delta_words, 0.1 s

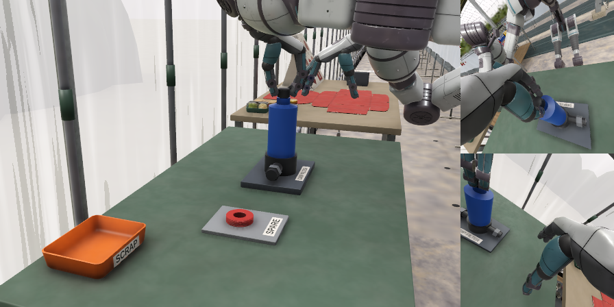R 295 217 1276, 0 100 0, -95 0 31, 119, tips 21 -14 152, 30 130 154, 6 130 155. L 134 176 1079, 0 100 0, -96 0 -26, 25, tips 22 -34 154, 34 -80 155, 9 -79 155. Base. Camera 1171, 0 31 95, 100 -1 0

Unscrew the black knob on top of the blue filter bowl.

R right 0t500500500 L right 0 ccw 1 close 18t503469489i498515495m500514494 B500500500
